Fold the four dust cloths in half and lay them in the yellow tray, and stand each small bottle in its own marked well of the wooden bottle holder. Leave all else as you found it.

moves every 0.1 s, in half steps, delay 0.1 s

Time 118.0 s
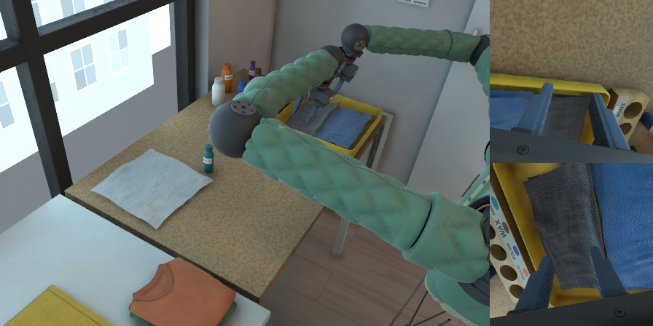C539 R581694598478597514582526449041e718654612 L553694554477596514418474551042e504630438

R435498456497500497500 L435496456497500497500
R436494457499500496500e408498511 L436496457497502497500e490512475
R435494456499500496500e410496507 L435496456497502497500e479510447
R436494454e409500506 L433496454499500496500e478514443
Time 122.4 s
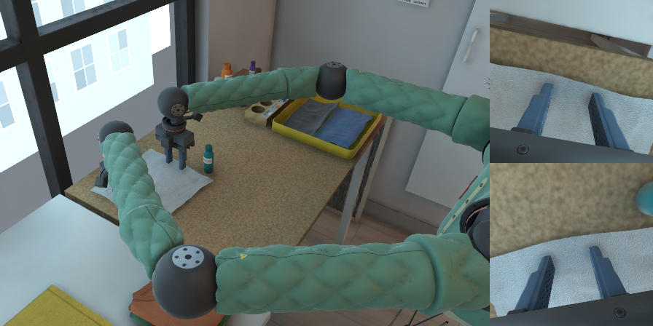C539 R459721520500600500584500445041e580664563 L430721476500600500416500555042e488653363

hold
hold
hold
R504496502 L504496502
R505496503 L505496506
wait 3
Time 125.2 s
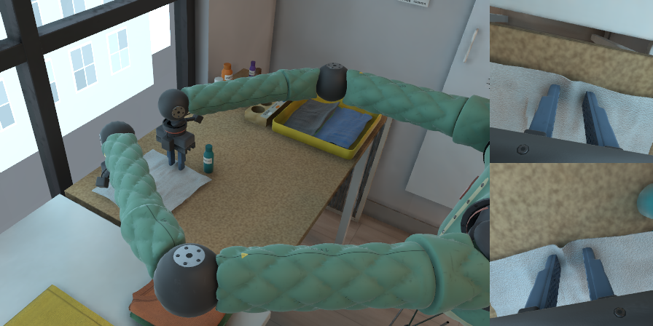C539 R460723521500600501583500445020e580665563 L431723477500600500417500555021e488654364

R501504502498500501492 L503502500500500500492
L503504500
R503504500500500500495 L503504500500500500495
hold
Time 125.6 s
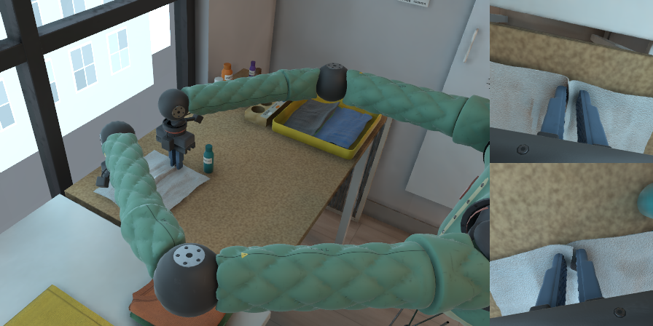C539 R460723521500600500583500445007e580665563 L431723477500600500417500555007e488654364

R503504500500500500497 L504504499500500500497
hold
R504504502500500500497 L503504500500500500497
hold
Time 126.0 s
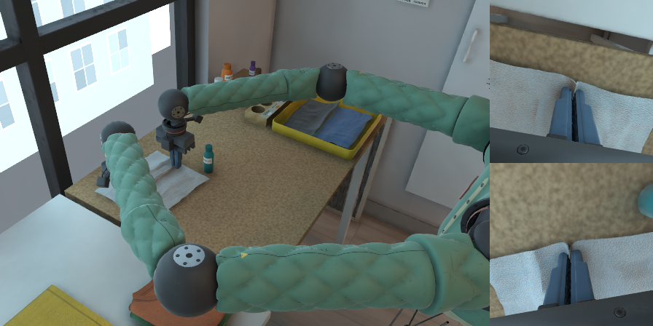C539 R460723521500600501583500445003e579665563 L431723477499600500417500555002e488654364

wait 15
R504502502 L503500500
R504496502 L503496500
R504488502 L503486500
R504478502 L503476497
R503464500 L503464497
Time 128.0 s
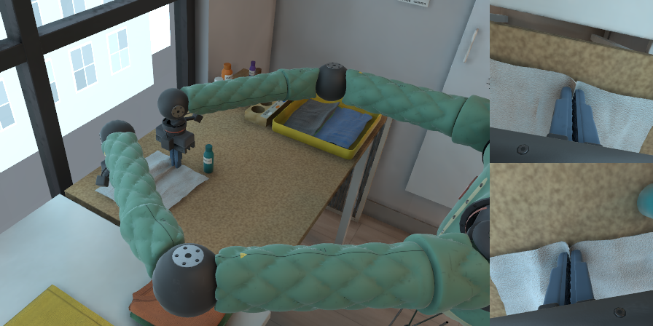C539 R460722521500600501583500445002e580665563 L431722477500600500417500555002e488654364

R504456499 L504456499
R504454499 L503452500
R503452500 L501452502
R501450502 L501450502e498486523
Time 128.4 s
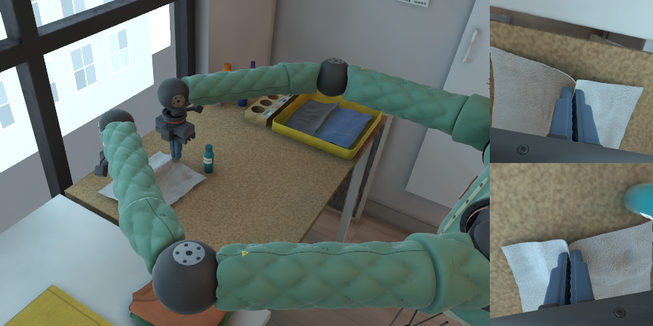C539 R460713521500600501583500445002e580661564 L431712477499600500417500555002e488651363

R503452503e489482486 L503450500e498486520
R503450500e486480486 L503448500e498488520
R503450500e487484485 L503452500499500498500e499490521
R503450500e486484483 L502450499e499490521
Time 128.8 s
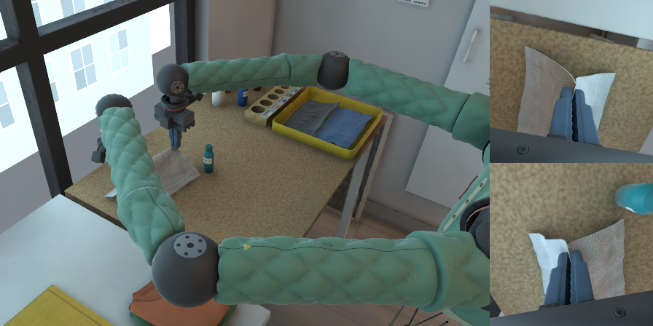C539 R460702521500600501583500445002e579655564 L431702477500600500417500555002e488646363

R504452502497500500500e489486483 L503450500500500500500e500486518
R503450500 L503450500
R503448500 L503450500
R503450500 L503450500
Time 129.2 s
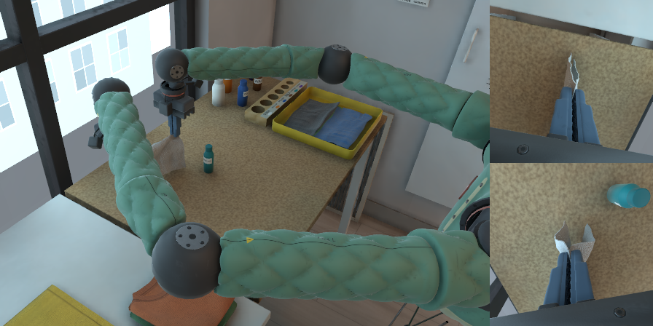C539 R460692521500600499584499445002e579650563 L431692477500600500417500555002e489641364

R504452502 L503450500
R503450503 L503448500
R503448500 L503448500
R504450499e486478477 L502450499e499484524
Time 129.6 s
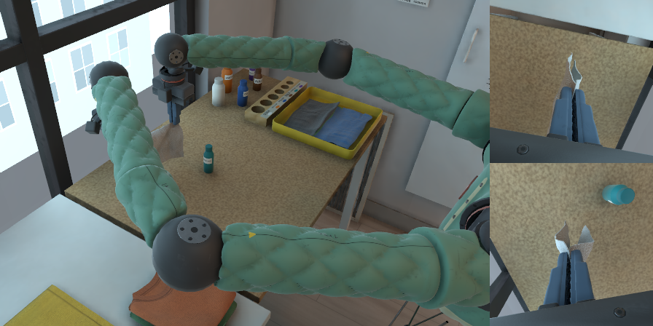C539 R460682521500600499583499445002e579645562 L431681477500600500417500555002e489638364

R503452500 L502450499e501486523
R503452500 L503452500e501488523
R503458500 L503458500e499490527
R504466502 L503464500
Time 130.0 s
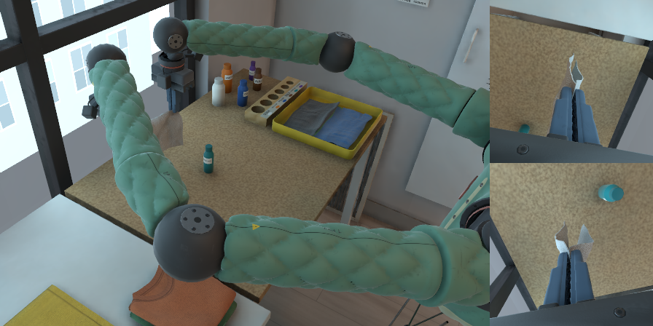C539 R460672521500600499584499445002e579639561 L430672477500600500417500555002e490633365

R504472502 L503472500
R503480500 L503480500
R503488500 L503486500
hold
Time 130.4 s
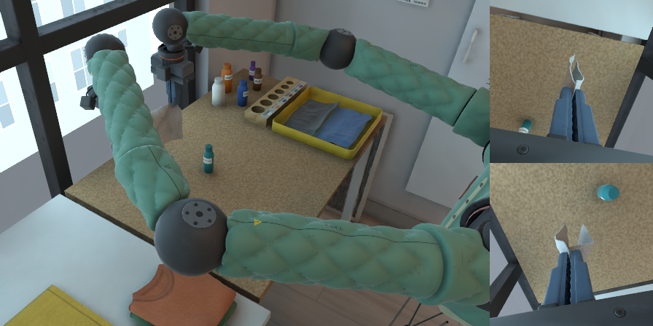C539 R460667521500600499584499445002e578636560 L430667477500600500417500555002e490630366

L504496502
hold
hold
hold
hold
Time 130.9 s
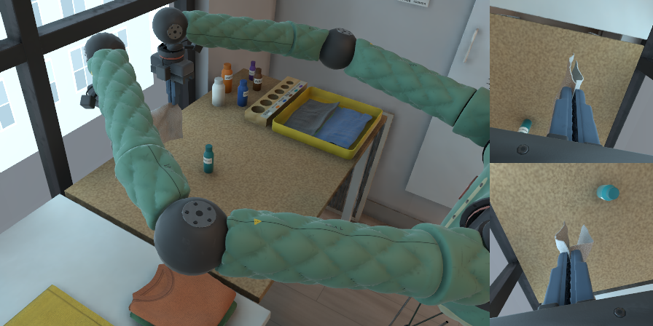C539 R460667521500600499584499445002e578636560 L430666477500600500417500555002e490630366

hold
R506496501
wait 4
R508498504 L507496505
R513498510 L512496508
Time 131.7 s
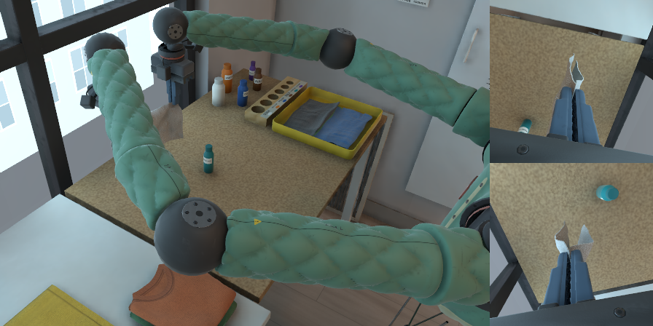C539 R460667521500600499584499445002e579636560 L431667477500600500417500555002e490630366

R522496521 L522496518
R530496527500498500500 L532496526
R542496538 L542496535e497502537
R550496544500498500500 L549494543500498500500e498500538
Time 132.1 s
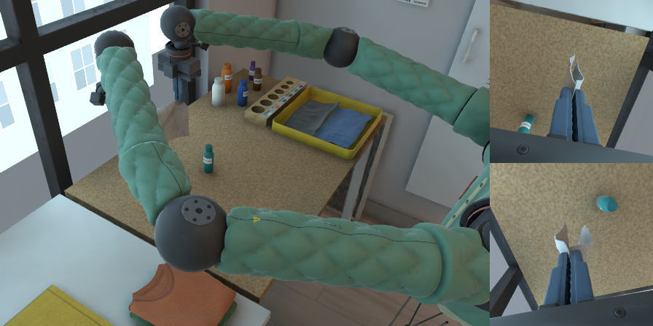C539 R465667526500600499584499446002e582637565 L436667482500600500417500555002e490630368

R558496554500496500500 L558494551e497504544
R562496555 L562496553e497506549
R562496555500498500500 L562496553e498506548
R560496557500496500500 L563496554e500504550
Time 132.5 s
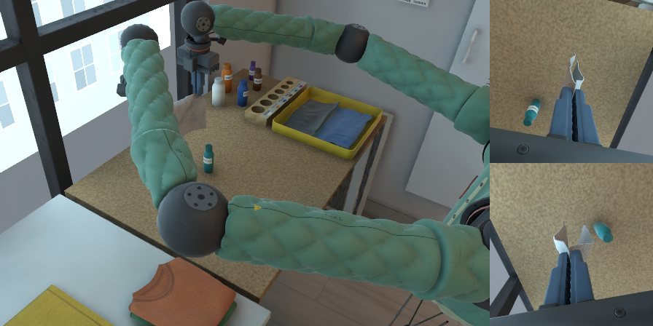C539 R477667537500600499585500447002e593638577 L448666493500600500416500554002e490629373

R560496557502496499500 L563496554e499506555
R563496557502496499500 L560496554499498498500e502502556
R563496557 L563496554
R560498557500498500500e548512536 L562496553
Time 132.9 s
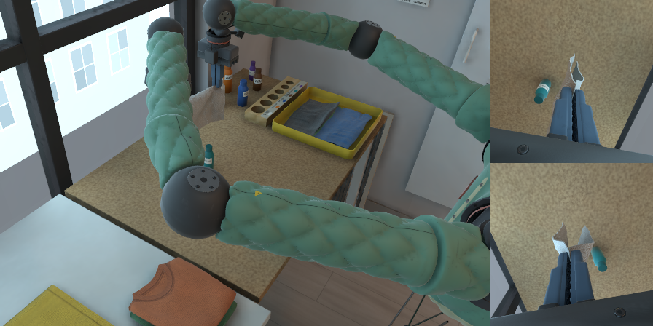C539 R490666550500600500587500450002e606640588 L461666505501600500416501554002e490628381

R562498555500496500500e549508534 L560496554
R562496555500496500500e551510533 L560496554
R563496557502496499500e551510530 L564496556500498500500
R563496557 L563496554
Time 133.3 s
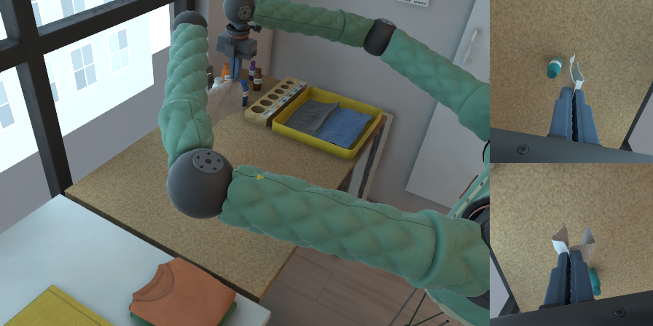C539 R503666562499600500588500452002e619641597 L474666517501600500415501553002e491626391

R563496557500496500500 L562498553
R560496557500496500500 L560496554e511500561
R560498554 L561496551
R560498554502496499500 L561496551501498502500
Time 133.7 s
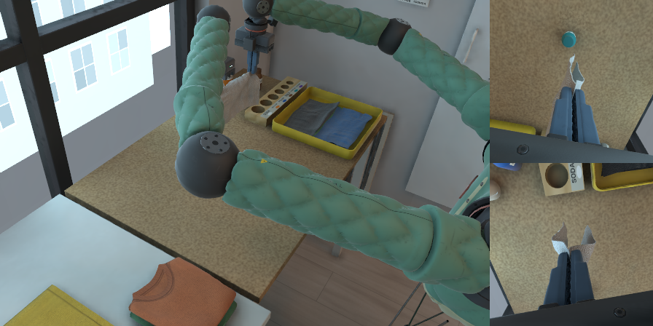C539 R516666575500600500589500455002e634642604 L488666529501600500415501553002e493625402

R560498554 L561500551
R561500551500496500500e552508519 L559500550e517504564
R562504550e557508518 L561502548e518504566
R564504549e555512516 L564504546e518510563
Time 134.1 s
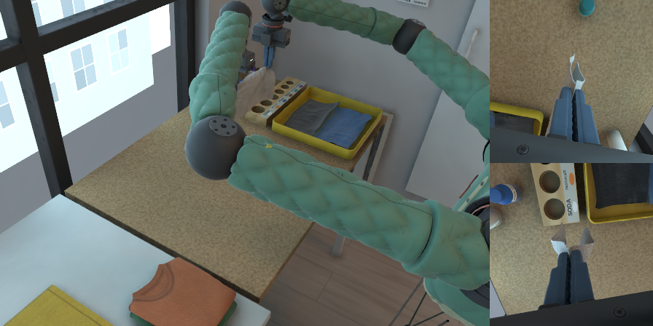C539 R530667587499600500590500457002e648644610 L501667542500600500415500552002e496624413

R564508546502500499500e553516513 L563508544e520512564
R564510546e556516514 L563510544e521512563
R564510546e556516511 L563510544e522512565
R567510546e557514510 L564512543e525512568
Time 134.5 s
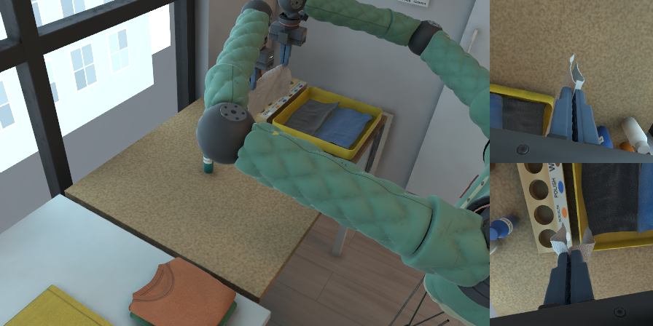C539 R543670598500600500590500457002e663646614 L515669552500600500415500552002e500624425

R565510544e558514507 L564512543e526514566
R565510544e556514505 L565512544e529512567
R565512547e558514504 L563512544
R564512546 L563510544
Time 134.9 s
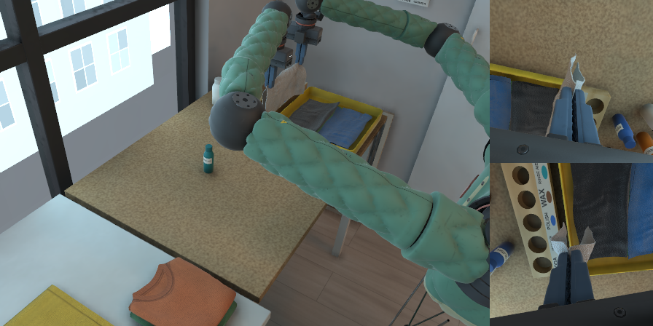C539 R558673608500600500590500457002e679648615 L530672563500600500415500552002e505625437

R565510544 L563512544
R565510544 L563512544e537514570
R560510541 L559510540e537510563
R555508538 L555508538500500500500e537510557
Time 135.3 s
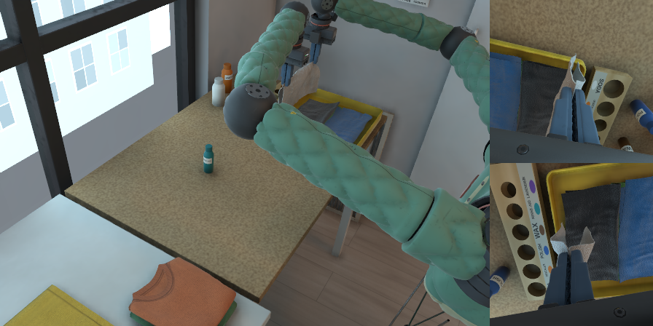C539 R572676619500600500590500457002e693650616 L544675573500600500415500552002e512626448

R547506531 L544508531
R535502523 L532504523
R523500515 L521502513
R514500507 L512500505
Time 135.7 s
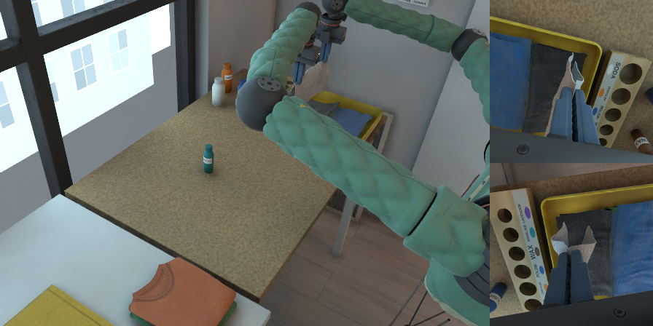C539 R581678625500600500590500457002e703651615 L553677580500600500415500552002e517626457

R507498502
L500496497
hold
hold
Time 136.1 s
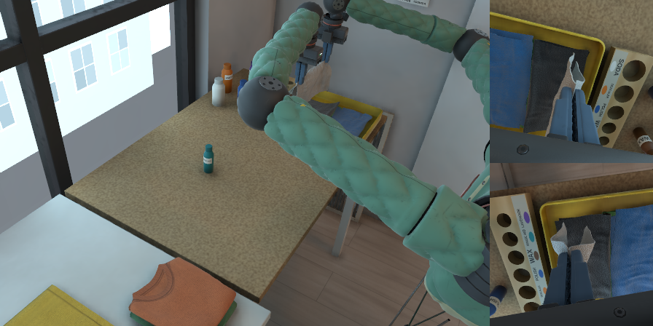C539 R582678626500600500590500457002e705651615 L554678581500600500415500552002e518627459

hold
hold
hold
hold
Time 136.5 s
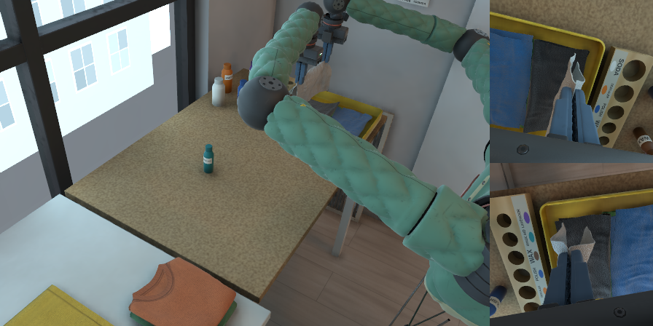C539 R582678626500600500590500457002e705651615 L554678581500600500415500552002e518627459

R499498498 L497498497
R494500499500502500500 L494500499
R490504503500504500500 L490506503
R485508504502506499500 L485510504
R484508506502506499500 L484512506
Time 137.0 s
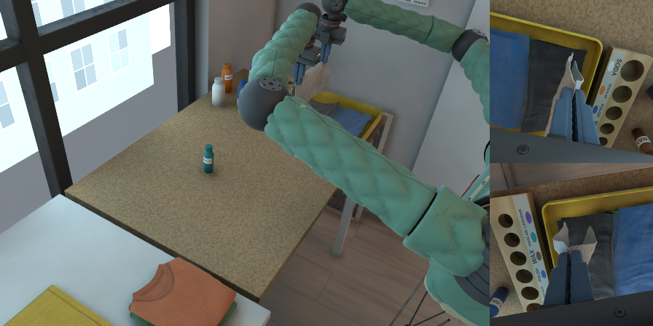C539 R580680627500600500589500455002e704651615 L552679582500600500415500552002e519628459

R484508506501506502500 L485510507
R485508504501506502500 L487510506
R484508503500506500500 L487510506
R483508504500506500500 L487510506
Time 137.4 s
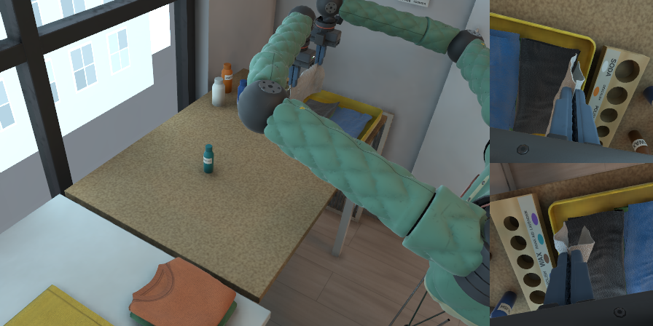C539 R577683629500600500587500451002e701652615 L549682584500600500415500552002e519630460

R484508506 L487510506
R490504503501504502500 L491506505
R494500499 L494502502
R497498497
